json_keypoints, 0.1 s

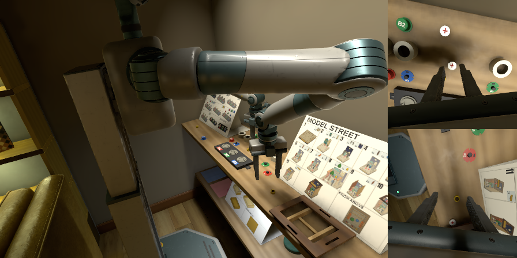R 442 -164 81, 2 5 -100, 95 -32 0, 70. L 584 139 48, 0 0 -100, 38 -92 0, 36. Base. Camera 21 -786 652, 21 89 -41, 95 -29 -14
{"right": {"points": [439.9, -169.4, 200.6, 399.4, -149.1, 80.6, 485.1, -178.0, 80.9]}, "left": {"points": [583.5, 139.2, 168.2, 594.5, 113.5, 48.2, 573.0, 165.2, 48.2]}, "base": [0.0, 0.0, 0.000]}

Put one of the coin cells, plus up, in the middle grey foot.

{"right": {"points": [448.1, -239.7, 183.9, 403.1, -239.1, 63.8, 493.5, -238.5, 64.0]}, "left": {"points": [583.7, 139.2, 168.5, 594.8, 113.5, 48.5, 573.3, 165.2, 48.5]}, "base": [0.0, 0.1, 0.000]}
